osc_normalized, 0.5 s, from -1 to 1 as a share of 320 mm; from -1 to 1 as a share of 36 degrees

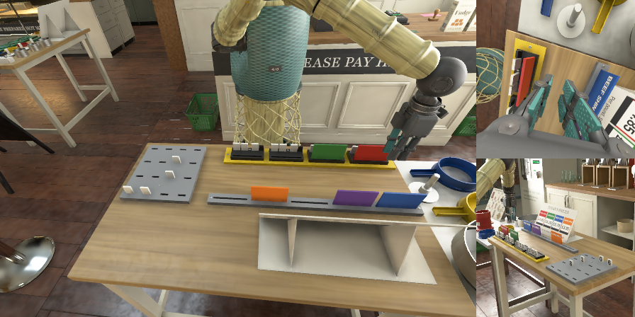R 747 288 929, -1 -1 -100, 99 -13 -1, 22. Base. Camera 1239 -171 1408, -72 -2 -69, 2 100 -6

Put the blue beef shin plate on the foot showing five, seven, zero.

[0.291, -0.005, 0.002, 0.003, -0.005, 0.014, 0.61, 0.000, 0.000, 0.000]
